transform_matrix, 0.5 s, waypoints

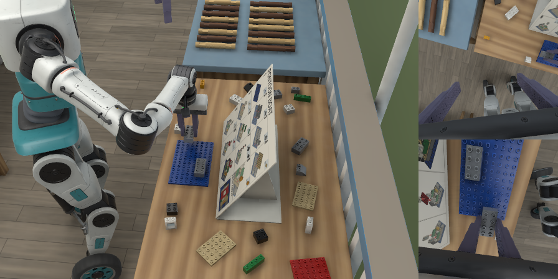R 421 -210 64, 6 12 -99, -92 40 0, 30. L 430 100 352, 0 0 -100, 0 -100 0, 128. Base. Camera 179 -1215 1067, 21 67 -71, 95 -31 -1
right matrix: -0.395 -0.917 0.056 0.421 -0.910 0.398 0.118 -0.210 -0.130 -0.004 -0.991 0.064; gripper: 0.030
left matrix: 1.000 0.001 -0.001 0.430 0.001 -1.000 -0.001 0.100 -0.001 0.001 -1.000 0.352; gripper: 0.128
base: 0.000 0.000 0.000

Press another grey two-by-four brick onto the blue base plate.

right matrix: -0.377 -0.925 0.048 0.389 -0.918 0.380 0.114 -0.249 -0.124 -0.001 -0.992 0.050; gripper: 0.001
left matrix: 1.000 0.001 0.000 0.431 0.001 -1.000 0.000 0.100 0.000 0.000 -1.000 0.353
